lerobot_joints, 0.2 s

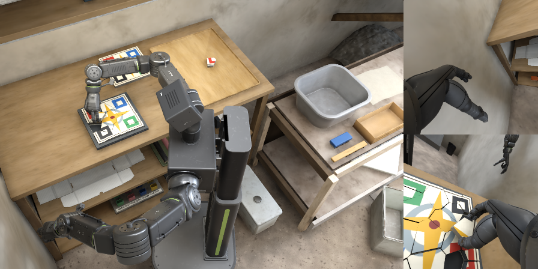R joints 59 70 -56 95 114 -80 -68, 461 -316 64, 0 0 -100, 5 100 0, 44, tips 13 10 104, 20 65 105, 6 68 105, -8 35 47, -18 35 43. L joints -32 134 15 116 79 -25 57, 519 269 110, 0 -1 -100, -98 18 0, 79, tips 13 7 104, 20 -85 106, 5 -85 105, -8 -34 55, -18 -33 50. Torso joints 634. Base. Camera 93 832 1492, -6 -59 -80, -100 1 6
{"right_j1.pos": 58.7, "right_j2.pos": 70.4, "right_j3.pos": -56.2, "right_j4.pos": 95.0, "right_j5.pos": 114.4, "right_j6.pos": -79.8, "right_j7.pos": -67.7, "right_grip.pos": 55, "right_thumb_x.pos": 12.7, "right_thumb_y.pos": 9.6, "right_thumb_z.pos": 104.4, "right_index_x.pos": 20.0, "right_index_y.pos": 65.2, "right_index_z.pos": 105.1, "right_middle_x.pos": 5.6, "right_middle_y.pos": 68.1, "right_middle_z.pos": 105.1, "right_ring_x.pos": -8.1, "right_ring_y.pos": 35.2, "right_ring_z.pos": 47.4, "right_little_x.pos": -18.3, "right_little_y.pos": 34.9, "right_little_z.pos": 43.0, "left_j1.pos": -32.0, "left_j2.pos": 134.1, "left_j3.pos": 15.4, "left_j4.pos": 116.5, "left_j5.pos": 79.2, "left_j6.pos": -25.3, "left_j7.pos": 56.7, "left_grip.pos": 98, "left_thumb_x.pos": 13.0, "left_thumb_y.pos": 6.9, "left_thumb_z.pos": 104.4, "left_index_x.pos": 19.7, "left_index_y.pos": -84.7, "left_index_z.pos": 105.6, "left_middle_x.pos": 5.5, "left_middle_y.pos": -84.9, "left_middle_z.pos": 105.4, "left_ring_x.pos": -8.2, "left_ring_y.pos": -33.9, "left_ring_z.pos": 55.5, "left_little_x.pos": -17.6, "left_little_y.pos": -33.3, "left_little_z.pos": 50.0, "t1.pos": 633.8, "forward.pos": 0.0, "left.pos": 0.0, "turn_left.pos": 0.0}

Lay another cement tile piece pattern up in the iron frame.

{"right_j1.pos": 75.0, "right_j2.pos": 64.5, "right_j3.pos": -76.6, "right_j4.pos": 90.1, "right_j5.pos": 120.0, "right_j6.pos": -81.8, "right_j7.pos": -79.7, "right_grip.pos": 37, "right_thumb_x.pos": 13.6, "right_thumb_y.pos": 26.4, "right_thumb_z.pos": 102.4, "right_index_x.pos": 19.7, "right_index_y.pos": 57.8, "right_index_z.pos": 104.1, "right_middle_x.pos": 5.3, "right_middle_y.pos": 59.3, "right_middle_z.pos": 103.4, "right_ring_x.pos": -8.1, "right_ring_y.pos": 35.3, "right_ring_z.pos": 47.2, "right_little_x.pos": -17.8, "right_little_y.pos": 34.1, "right_little_z.pos": 43.6, "left_j1.pos": -31.8, "left_j2.pos": 134.4, "left_j3.pos": 15.0, "left_j4.pos": 116.5, "left_j5.pos": 79.4, "left_j6.pos": -24.9, "left_j7.pos": 56.8, "left_grip.pos": 98, "left_thumb_x.pos": 12.9, "left_thumb_y.pos": 7.4, "left_thumb_z.pos": 104.3, "left_index_x.pos": 19.6, "left_index_y.pos": -83.8, "left_index_z.pos": 105.6, "left_middle_x.pos": 5.5, "left_middle_y.pos": -84.7, "left_middle_z.pos": 105.4, "left_ring_x.pos": -8.2, "left_ring_y.pos": -33.9, "left_ring_z.pos": 55.8, "left_little_x.pos": -18.2, "left_little_y.pos": -33.4, "left_little_z.pos": 49.3, "t1.pos": 633.8, "forward.pos": 0.1, "left.pos": 0.0, "turn_left.pos": 0.0}
